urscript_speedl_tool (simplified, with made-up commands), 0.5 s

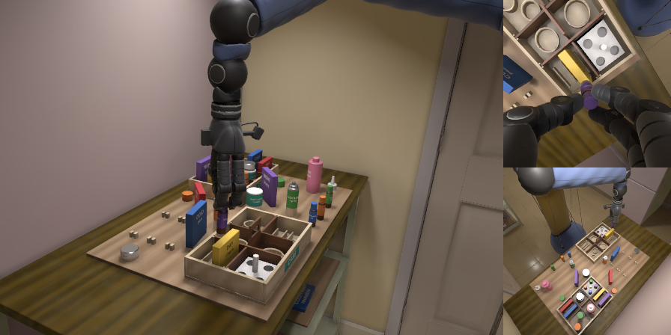R -44 350 776, -1 100 -2, 39 -2 -92, 6, tips 0 -15 175, 15 15 178, -15 13 177. Base. Camera 568, 2 34 94, 100 -5 0

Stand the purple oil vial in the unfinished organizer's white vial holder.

speedl(in_tool([0.068, 0.055, 0.113, -0.02, 0.00, 0.54]), a=5)
rq_move(255)
set_thumb([0.000, 0.000, 0.000])
set_index([0.000, 0.000, 0.000])
set_middle([0.000, 0.000, 0.000])
set_base([0.000, 0.000, 0.000])
